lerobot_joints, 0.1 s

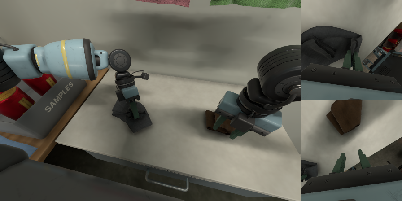R joints 140 45 -101 125 -79 85 -76, 413 -174 896, 0 0 -100, -43 -90 0, 39. L joints 127 39 -103 100 121 -77 2, 448 127 833, -39 -30 -87, -69 -53 49, 7. Torso joints 323. Base. Head 12 50. Camera 216 16 1219, 63 13 -77, 21 -98 0
{"right_j1.pos": 140.3, "right_j2.pos": 45.2, "right_j3.pos": -100.9, "right_j4.pos": 125.3, "right_j5.pos": -78.8, "right_j6.pos": 84.6, "right_j7.pos": -76.4, "right_grip.pos": 35, "left_j1.pos": 126.7, "left_j2.pos": 38.8, "left_j3.pos": -102.6, "left_j4.pos": 99.9, "left_j5.pos": 121.3, "left_j6.pos": -77.0, "left_j7.pos": 1.7, "left_grip.pos": 6, "t1.pos": 323.3, "forward.pos": 0.0, "left.pos": 0.0, "turn_left.pos": 0.0, "pan.pos": 11.9, "tilt.pos": 50.0}

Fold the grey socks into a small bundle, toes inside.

{"right_j1.pos": 140.3, "right_j2.pos": 45.2, "right_j3.pos": -100.9, "right_j4.pos": 125.3, "right_j5.pos": -78.8, "right_j6.pos": 84.6, "right_j7.pos": -76.4, "right_grip.pos": 35, "left_j1.pos": 123.9, "left_j2.pos": 39.0, "left_j3.pos": -102.1, "left_j4.pos": 95.4, "left_j5.pos": 123.3, "left_j6.pos": -78.3, "left_j7.pos": -2.8, "left_grip.pos": 7, "t1.pos": 323.3, "forward.pos": 0.0, "left.pos": 0.2, "turn_left.pos": 0.0, "pan.pos": 12.1, "tilt.pos": 50.0}
